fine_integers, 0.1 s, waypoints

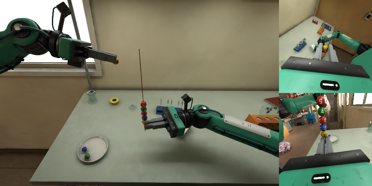R 472 -24 129, -18 98 -4, 98 18 4, 4. L 511 83 366, 6 -96 -27, -96 -13 25, 19. Base. Head 1 35. Camera 143 1 500, 82 1 -57, 1 -100 0
47233,-2439,12869,-10846,-13446,-10863,435,51083,8306,36607,15945,-11382,9320,1903,0,0,0,96,6046

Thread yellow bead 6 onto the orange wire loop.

47264,-2500,12841,-10997,-13339,-10843,0,51227,5696,40000,13203,-11375,10003,1601,-3,19,1,123,6057
